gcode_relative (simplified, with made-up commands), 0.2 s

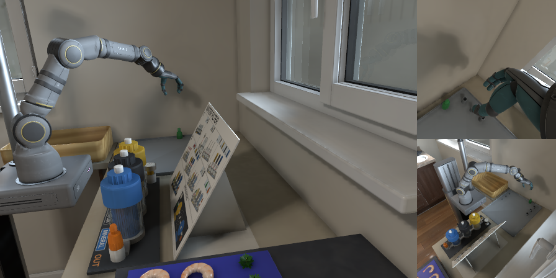R 513 386 252, 4 31 -95, 97 21 11, 46, tips 12 10 104, 17 69 105, 3 68 105. Base. Camera 484 -1009 449, 12 95 -29, 99 -14 -5

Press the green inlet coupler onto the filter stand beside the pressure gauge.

G91 G1 X9.7 Y46.6 Z-18.7 A0.7 B0.1 C0.7 S46.1
